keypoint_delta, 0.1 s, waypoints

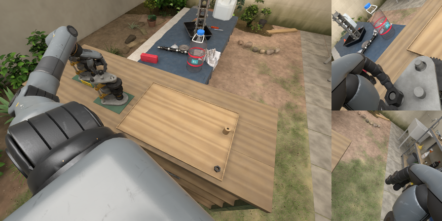R 576 390 -14, 0 100 0, 68 0 73, 96, tips 17 -13 122, 29 106 123, 6 107 125, -18 107 121. L -362 513 649, 1 100 0, -74 1 -67, 15, tips 15 -24 124, 25 -66 124, 6 -44 66, -13 -40 59. Base. Head 43 54. Camera 721, 0 81 59, 100 0 0

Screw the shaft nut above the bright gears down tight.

R500500499t500500500 L497500494519499488482499519t501501500i500498500m500500502r500500502 B500500500 E498500
